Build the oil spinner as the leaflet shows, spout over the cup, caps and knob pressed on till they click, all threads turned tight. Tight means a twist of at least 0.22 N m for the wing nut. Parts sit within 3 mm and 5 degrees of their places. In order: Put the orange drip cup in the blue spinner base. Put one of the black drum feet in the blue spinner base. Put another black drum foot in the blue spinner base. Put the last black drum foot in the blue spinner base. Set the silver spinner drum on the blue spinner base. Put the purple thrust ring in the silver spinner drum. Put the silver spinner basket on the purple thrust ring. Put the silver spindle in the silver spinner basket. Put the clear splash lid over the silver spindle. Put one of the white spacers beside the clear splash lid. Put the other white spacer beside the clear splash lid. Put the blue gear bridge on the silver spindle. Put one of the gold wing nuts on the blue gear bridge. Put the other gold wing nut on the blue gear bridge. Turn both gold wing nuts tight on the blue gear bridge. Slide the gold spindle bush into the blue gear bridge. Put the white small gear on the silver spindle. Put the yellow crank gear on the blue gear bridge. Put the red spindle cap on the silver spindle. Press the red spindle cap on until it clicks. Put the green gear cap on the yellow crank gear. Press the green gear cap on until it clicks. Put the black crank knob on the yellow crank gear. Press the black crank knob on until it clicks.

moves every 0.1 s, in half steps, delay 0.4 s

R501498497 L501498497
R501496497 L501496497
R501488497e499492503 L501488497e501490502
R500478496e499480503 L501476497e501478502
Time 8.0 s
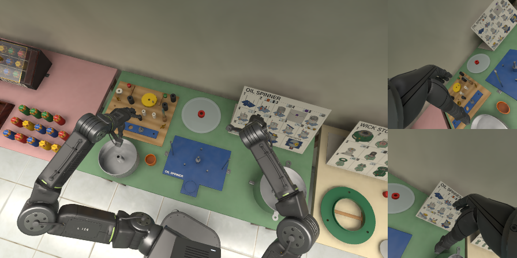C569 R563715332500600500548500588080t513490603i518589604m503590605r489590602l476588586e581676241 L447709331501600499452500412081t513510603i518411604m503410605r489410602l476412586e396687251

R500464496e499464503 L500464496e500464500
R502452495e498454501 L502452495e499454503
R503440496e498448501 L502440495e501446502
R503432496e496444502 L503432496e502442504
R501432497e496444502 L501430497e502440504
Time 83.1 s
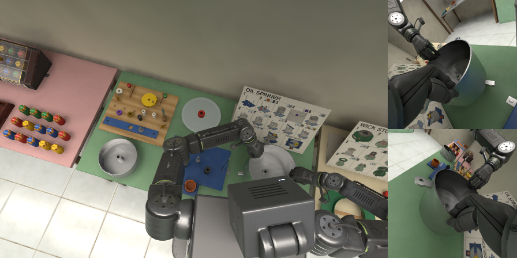C569 R623769295500600500410500543000t513537603i518545605m502545605r490548602l477551591e671673242 L575769321500600500414501551000t513464604i518456606m504456606r489453601l477450591e490718304

B494487553
B495489543
B496492532
B497495521
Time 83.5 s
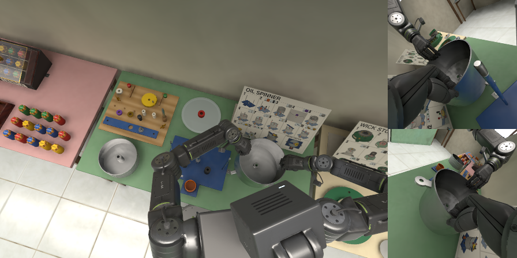C569 R615769308500600500403500524000t513537603i518545605m502545605r490548602l478551592e672673265 L563769323500600500405501533000t513464604i518456606m504456606r490453602l478450592e483718289

hold
hold
hold
hold
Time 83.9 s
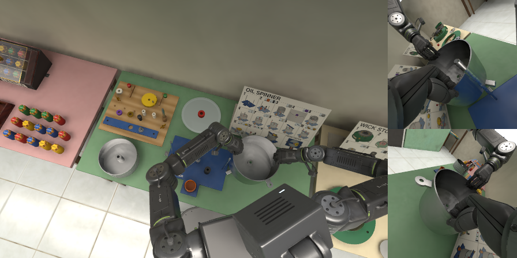C569 R610769313500600500401500514000t513537603i518545605m502545605r490548602l478551592e671673276 L557769323500600500403501523000t513464604i518456606m504456606r490453602l478450592e480718281

hold
R500476500500496500500 L499476494500496500500
R499452503500494500500 L497452490500492500500e476480511
R499422507500490500500 L497422486500488500500e462464518
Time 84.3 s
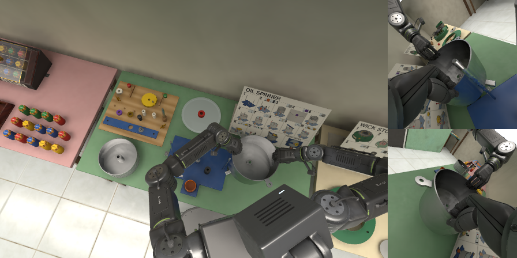C569 R610769313500600500401500514000t513537603i518545605m502545605r490548602l478551592e671673276 L556769323501600500403501523000t513464604i518456606m504456606r490453602l478450592e480718281

R499404510500488500500 L495404482500486500500e459458520
R500394512502486499500 L497394481500484500500e460452522
R500388512502484499500t506536474l500497499 L497390481500484500500e459442525
R500386512500484500500 L498388480500484500500e463440525
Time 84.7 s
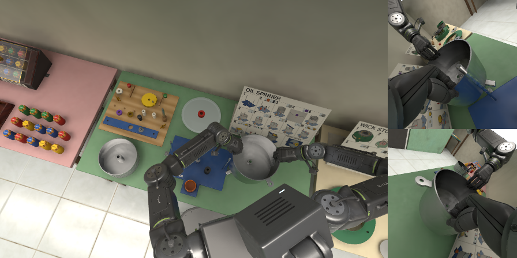C569 R610764314500600499401500511000t513537603i518545605m502545605r490548601l478550592e672671273 L556764322500600500402500520000t513465604i518457606m504456606r490453602l478450592e477716282

R500386512500484500500 L498388480500484500500e471444523
R499388514500484500500 L498388480500482500500e476450518
R498388513500484500500 L498386480499482498500e478440521
R496388514500484500500 L497386481499482498500t507461471l500503499e477426524
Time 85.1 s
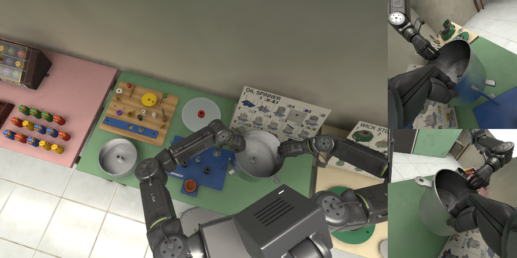C569 R610747316500600500400500502000t513537603i518545605m502545605r490548601l477550591e674669266 L556747320500600501401500512000t513465604i518457606m504456605r490453602l478450592e470708285

R493388513500484500500 L494388481500484500500e479422525
R484392513500484500500 L487390480500482500500e472412520
R474394514500484500500 L477394478500482500500e468414513
R457400517500482500500 L461400478498480501500e456426499
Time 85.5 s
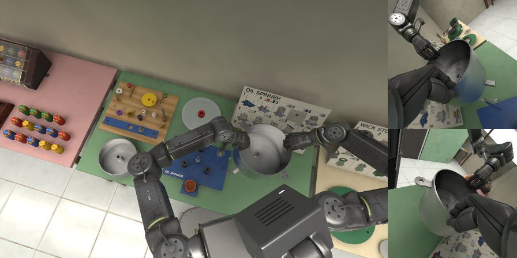C569 R610729318500600500400500493000t513537603i518545605m502544605r490548601l477550591e674668264 L556730317501600501400501502000t513465604i518457606m504457605r490453602l478451592e466699288

R441408517500482500500 L446410480498480501500e445428487
R423422517500482500500 L428422480500480500500e432430471
R409436518500484500500 L415436483500482500500e429440462
R399450516500484500500 L406450483500482500500e421458447
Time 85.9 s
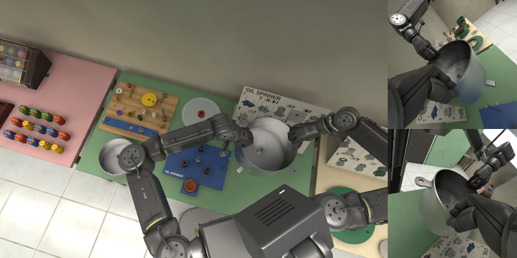C569 R607713321500600500401500483000t513537603i518545605m502544605r490548601l477550591e673668269 L553713315501600501400501493000t513465604i518457606m504457605r490454602l478451591e461686291

R392462516500484500500 L400462484498482501500
R390476515500484500500 L397476483498482501500
R388488516500484500500 L396488484498482501500
R385502515500484500500 L397502483500482500500
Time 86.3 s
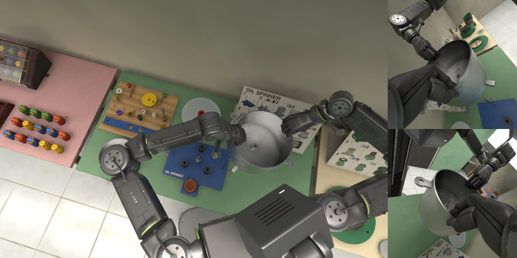C569 R594702325500600500404500473000t513537603i518545605m502545605r490548601l477550591e669667283 L541702313501600501402501483000t513465604i518457606m504457605r490454602l478451591e450676285

R386514517501484502500 L397514483500482500500
R388528516501484502500 L400526484500482500500
R391538514501486502500e415510578 L403536485498482501500
R396548514501486502500e412514573 L407546485498482501500
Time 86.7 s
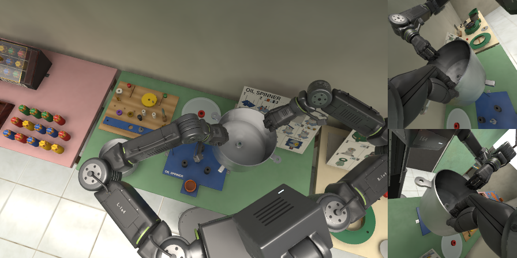C569 R579699328500600499406500465000t513537603i518545605m502545605r490548601l477550591e662665296 L527700311501600500403501475000t513465604i518457606m504457605r490454602l478451591e441675277

R400554514501486502500e410514565 L413552484498482501500
R407564514501484502500e412520555 L421560484501482502500
R415574515503484501500 L430570484501482502500
R428586514503484501500 L444580485501480502500
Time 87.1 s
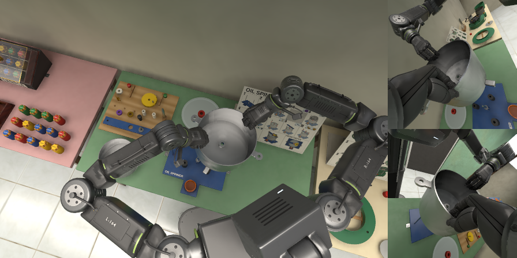C569 R559704331500600499411500455000t513537603i518545605m502545605r490548601l477550591e646667313 L509705309501600500407501464000t513465604i518457606m504457605r490454602l478451591e429678260

R441594514503484501500 L459590484498480501500
R459602513501484502500 L477596483498482501500
R474606512501484502500 L493602483500482500500
R485608510501484502500e455554509 L505602484500482500500
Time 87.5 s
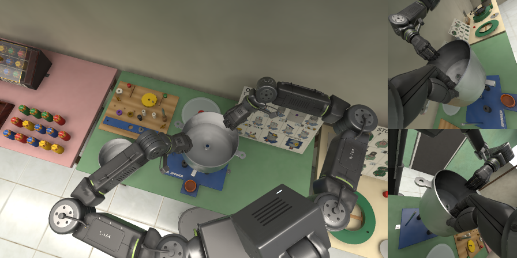C569 R545715334500600499415500447000t513537603i518545605m502545605r490548601l477550591e632670322 L497716308501600501411501455000t513465604i518457606m504457605r490454602l478451591e424681246

R491606509503486501500e460548506 L509602484501484502500
R495594507502488499500e465542503 L510590485500486500500
R497576504502492499500t505536475m502485491l499498500e475536500 L508574489500490500500
R498548501e479528500 L505546493
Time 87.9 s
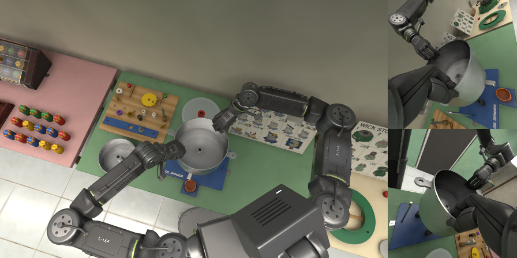C569 R539732336500600499421499439000t513537603i518545605m502544605r490548601l477550591e624679325 L494733306501600500415501447000t513465604i518457606m504457605r490454602l478451591e423685240

R500524500e488516500
Rm501486492r500496498l500497499e496504500 L503506496
hold
hold
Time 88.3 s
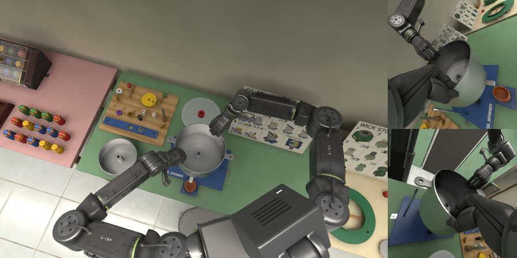C569 R538745338500600499425500434000t513536603i518545605m504544605r490548601l477550592e619685325 L495746304501600500419500442000t513465604i518457606m504457605r490454602l478451591e424690239

hold
R504504500498502501500 L504504500
R506512499497502499500 L504512500497500499500
R506516499 L504518500
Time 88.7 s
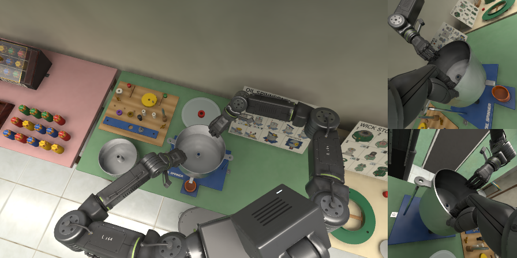C569 R538747338500600500425500434000t513536603i518545605m503544605r489548601l477549591e619686325 L495747304501600500419500442000t513465604i518457606m504457605r490454602l478451591e424691239

R505518497 L504518500
R504522498 L502522499
R503524496 L501524497
R501524497 L501526497
R501522497 L501522497
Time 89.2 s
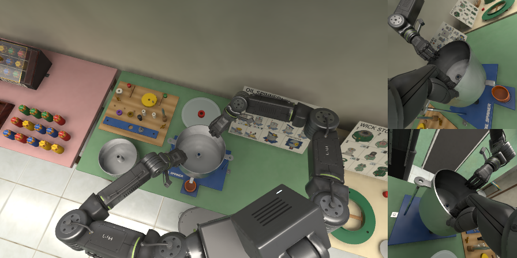C569 R538749338501600498425500434000t513536603i518545605m503544605r489548601l477549591e618687325 L496749304501600499419500442000t513465604i518457606m504457605r490454602l478451591e425692240

R502516499 L502516499
R503508501
L502502499m501514492r500503499
R501498497 L499498498
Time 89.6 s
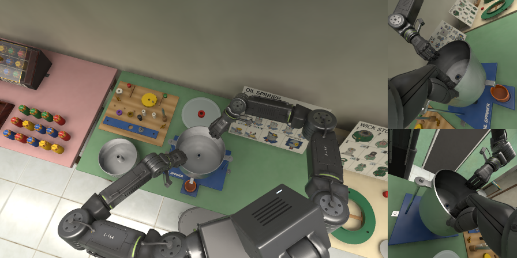C569 R538753338501600498425500434000t513536603i518545605m503544605r489548601l477549591e617689324 L496753304501600499419500442000t513465604i518457606m504457605r490454602l478451591e426694240

R500498496 L499498494
R501498493 L501498493500498500500
R504498495 L504498495
R508498498 L507500496
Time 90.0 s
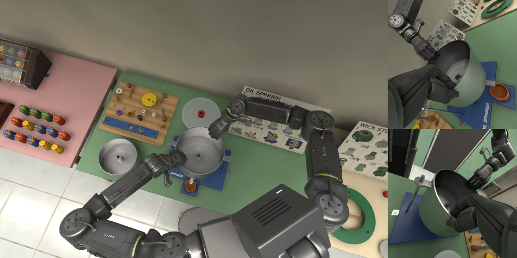C569 R539755338501600498425499434000t513536603i518545605m503544605r489548601l477549591e617690324 L496755304501600499419500442000t513465604i518457606m503457605r490454602l478451591e426695240

R506504499 L504502500
R502510499 L502510499
R500522500 L500520500
R500532500 L499532498
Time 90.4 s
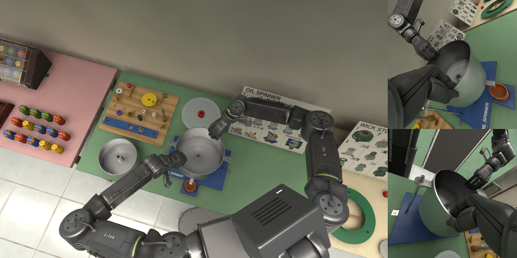C569 R538755338501600498425500434000t512536603i518545605m503544605r489548601l477549591e617690324 L496756304501600499419500442000t513465604i518457606m503457605r489454602l478451591e426695240

R501540497e485520497 L501542497
R501544497e483520498 L501546497
R503542496e485518497 L501544497
R504538498e486518496 L503538496l499503499
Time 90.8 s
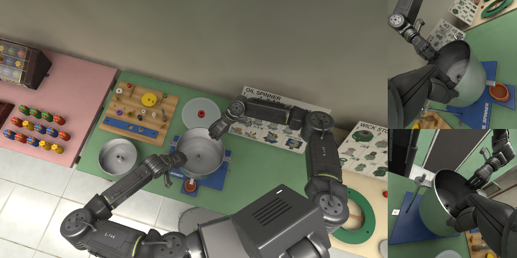C569 R539758338501600498425500434000t512536603i518545605m503544605r489548601l477549591e616692324 L496758304501600499419500442000t513465604i518457606m503457605r489454602l478451591e426696240

R502528499e489516497 L503528496
R502520499e490512499 L501520497
hold
hold
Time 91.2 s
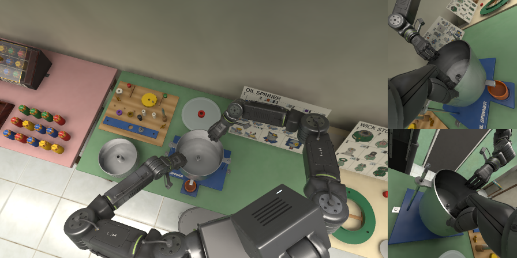C569 R539765338501600498425499434000t512536603i518545605m503544605r489548601l477549591e614695323 L496765304501600499419500442000t513465604i518457606m503457605r489454602l478451591e428699241

hold
R503498496
hold
hold
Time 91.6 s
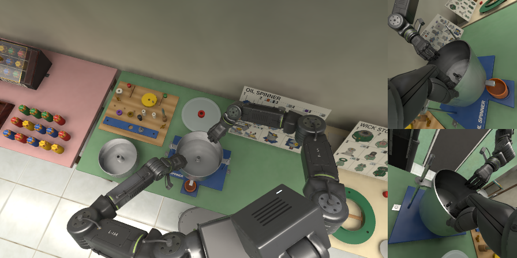C569 R538769338501600498425500434000t512536603i518545605m503544605r489548601l477549591e614696323 L496769304501600499419500442000t513465604i518457606m503457605r489454602l477451591e428700241

R502500499t502520490i499487494m501492496r500498500l500498500 L502500499t503477489i498515493m501507497r500501500l500502500
R502498499t501500500i500499500m500499500r500500501l501500500 Lt500499500i500501500m500501500r500501500l500501500
Rt500499500i500501500m500501500r500501500l500501500 L501498497t500501500i500499500m500499500r500499500l500499500
R502492499t500499500i500502500m500502500r500502499l499502500 L501494497500500500500t500501500i499498500m500498500r500498500l499498500
R502474499t500499499i500502499m500502499r500503499l499502500 L501480497t500501499i500498499m500498499r500497500l500498500
R502452499500502500500t500498499i500502499m500502499r500503500l500503500 L501462497t500502499i500495500m500497499r500497500l499497500
R506432499500510500500t500491500i500509500m500509499r500509501l500505500 L501446497502496499500t500508500i500489499m500492500r500492500l500493500
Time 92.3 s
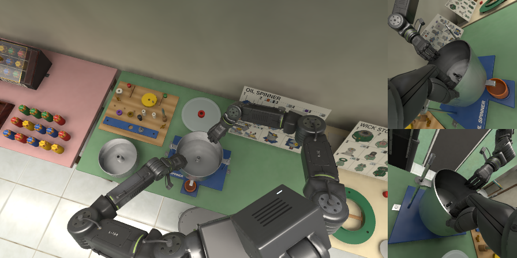C569 R539768338501600498425500434000t513534604i518546605m503545606r489548602l478550592e614696323 L496769304501600499419500441000t513467605i518456606m503456606r489453602l477451591e428700241

R517422498500518500500t500486501i500514500m500514500r500511501l499512500 L499442498500492500500t500513500i500481497m500487500r500491500l500490501
R544426501500528500500i500511500m500511500r500510501l499509500e570452494 L494448497500486500500i499485498m500488500r500490500l500490500
R573434508500536500500i500505501r500504500l500505500 L482462496500480500500i500492499m500493500r500494500l500494500
R600440511500542500500m500501500r500499500 L458480494500472500500t500502500i500500501r500498500l500498500
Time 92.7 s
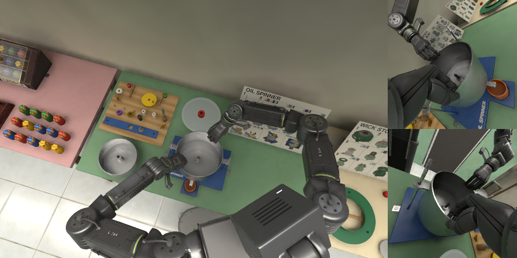C569 R539763338501600498424500435005t513531603i518550604m503549605r489553601l477554592e616694323 L496764304501600499419500441005t513470604i518453607m503452605r489449602l477447591e427698240

R615438514500548500500r500498500 L436498492500466500500
R624438514500550500500 L415510490500462500500
R627436515500550500500 L400516489500458500500
R627438515500550500500 L398518488501458502500
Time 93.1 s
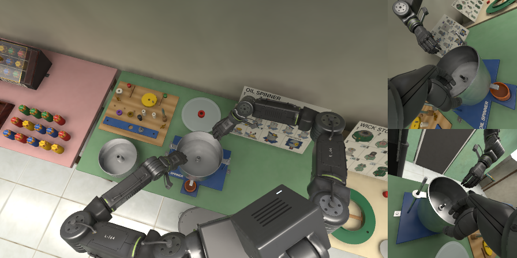C569 R548752339501600499413500450028t513520604i518561606m503560605r489561602l477562592e629686321 L493758304501600499425500434029t513481604i518439605m503441605r489440602l477438592e425695237

R627438515500550500500 L400518489501458502500
R625438516500550500500 L417514491501466502500
R627438515500550500500 L438512491500474500500
R625438516500550500500 L463506495
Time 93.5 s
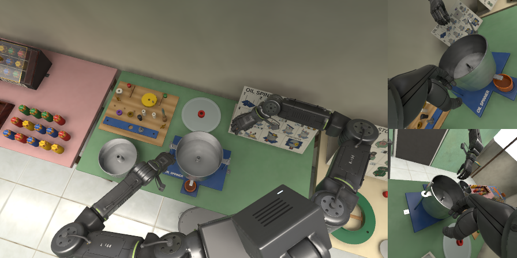C569 R568742342500600499403500476028t513519604i518560606m503560605r489560602l477562592e648680310 L479760303502600499441500419028t513481604i518441605m503441605r489440602l477438592e423690228

R620442514500548500500 L482502496
R600450511500540500500
R577462508500530500500
R546476505500518500500
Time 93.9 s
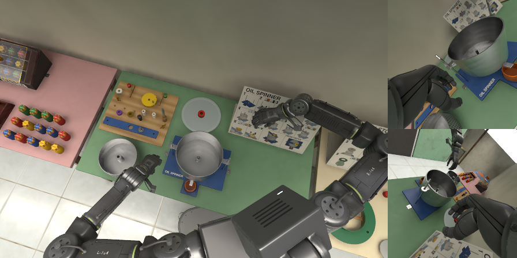C569 R587732344499600500400499503028t513519604i518560606m503560605r489560602l477562592e662674295 L467762302502600500455500411028t513481604i518441605m503441605r489440602l477438592e422687223

hold
R507496501501504497500
R502498499 L499500498
R501498497
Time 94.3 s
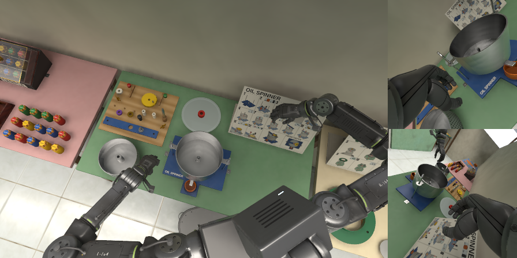C569 R601726346499600500402499521028t513519604i518560606m503560605r489560602l477562592e667671286 L467762302501600500456500410028t513481604i518441605m503441605r489440602l477438592e422687222

R500498496500500500500
hold
hold
L502500499
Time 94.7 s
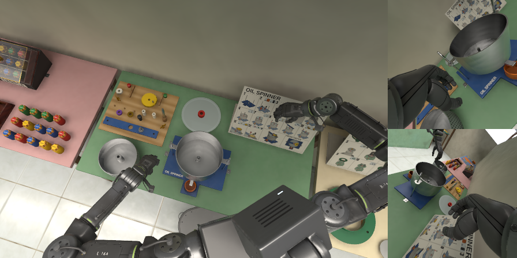C569 R602725346500600500403500524028t513519604i518560606m503560605r489560602l477562592e668670284 L466762302501600500456500410028t513481604i518441605m503441605r489440602l477438592e422687222

hold
hold
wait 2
B500505494
B499513484
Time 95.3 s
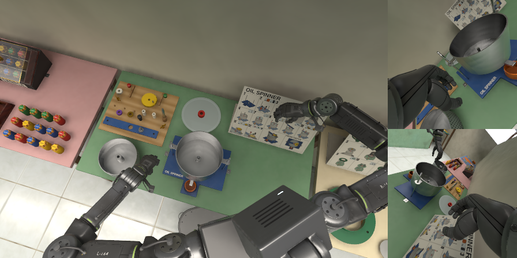C569 R602725346500600500403500524028t513519604i518560606m503560605r489560602l477562592e668670284 L467762302501600500456500410028t513481604i518441605m503441605r489440602l477438592e422687223

B499523472
R493496495 B498532462
B498541452
B499549443
B499555435
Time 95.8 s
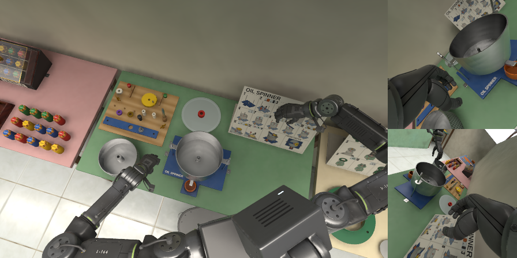C569 R604726344499600500404500527028t513519604i518560606m503560605r489560602l477562592e666670277 L467762304501600499453500411028t513481604i518441605m503441605r489440602l477438592e417687226

B499559428
B500563424
B500566421
B500567420
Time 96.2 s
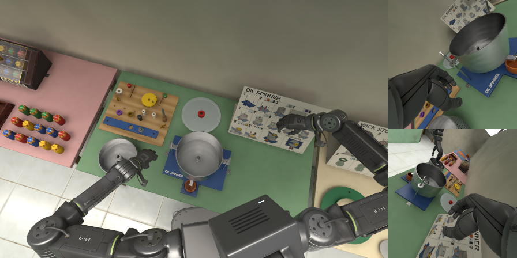C569 R603725329500600500409500541028t513519604i518560606m503560605r489560602l477562592e655670253 L461762310501600499441500419028t513481604i518441605m503441605r489440602l477438592e401687243

B500566420
B500564423
B499561427
B499556433
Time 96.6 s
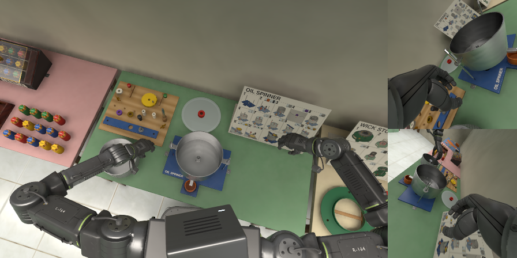C569 R600725309500600500420500560028t513519604i518560606m503560605r489560602l477562592e633670222 L458762322501600499424500435028t513481604i518441605m503441605r489440602l477438592e383687270

B499549440
B499542449
B499534459
B499526469
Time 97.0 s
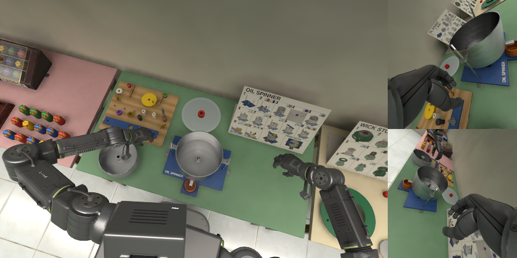C569 R591725290500600500435500576028t513519604i518560606m503560605r489560602l477562592e606670199 L456762334501600499412500453028t513481604i518441605m503441605r489440602l477438592e372687299

B499516480
B499507492
hold
hold
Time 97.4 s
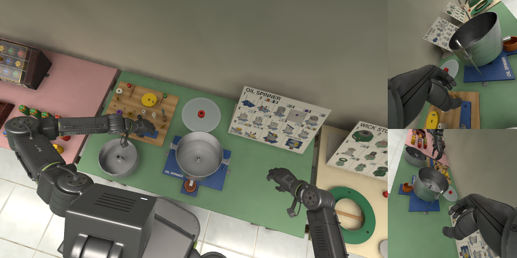C569 R585725281500600500446500584028t513519604i518560606m503560605r489560602l477562592e591670190 L456762341501600499406500465028t513481604i518441605m503441605r489440602l477438592e370687314

hold
hold
hold
hold
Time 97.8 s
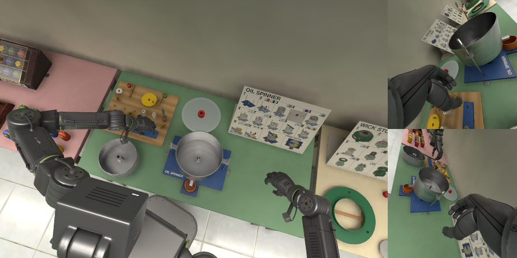C569 R584725278500600500449500586028t513519604i518560606m503560605r489560602l477562592e586670187 L456762343501600499405500468028t513481604i518441605m503441605r489440602l477438592e369687319

Lt500503501i500495501m500498500
Lt500512502i501486502m501491501r501511494l501504499
Lt500522501i502477500m501480501r501522480l504521490
Lt500525498i502477498m502474500r502525464l506530474
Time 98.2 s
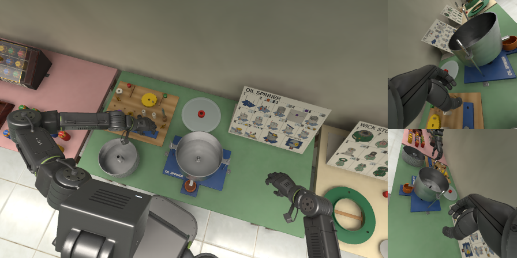C569 R584725278500600500449500586028t513519604i518560606m503560605r489560602l477562592e586670187 L457762343501600499405500468028t513481604i518441605m503441605r489440602l477438592e369687319

Lt500519497i501484497m502479499r501515461l504523462
Lr500505475
Li500497499r500500489l500500483
Lr500499497l500500496
